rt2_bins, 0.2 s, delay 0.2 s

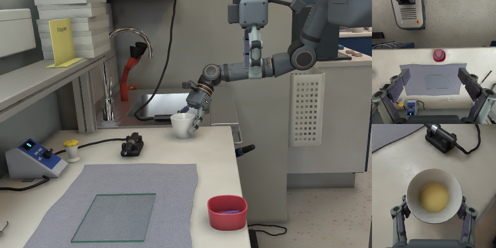R 586 -192 27, 48 48 -73, 71 -71 0, 76. L 397 339 313, 0 0 -100, 0 100 0, 106. Camera 478 1136 462, 7 -95 -30, -100 -6 -5

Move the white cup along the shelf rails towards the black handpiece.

0 129 137 140 128 129 135 90 128 128 128 128 128 128 0
